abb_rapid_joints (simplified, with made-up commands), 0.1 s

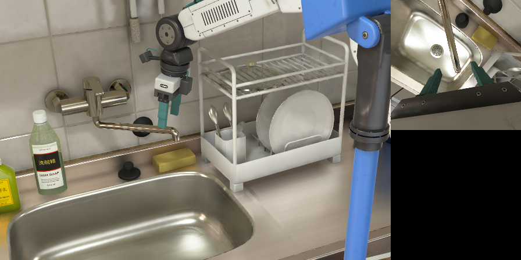R joints -36 26 89 4 56 -20, 761 370 1032, 10 14 -98, 80 -59 0, 70. Camera -464 638 1607, 87 -24 -44, -28 -96 -4
MoveAbsJ [-35.8,25.6,89.4,3.9,55.7,-19.6], v10, fine, tool0;
g_MoveTo 70.0;

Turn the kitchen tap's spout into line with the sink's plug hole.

MoveAbsJ [-35.9,26.0,89.3,3.9,55.5,-19.6], v20, fine, tool0;
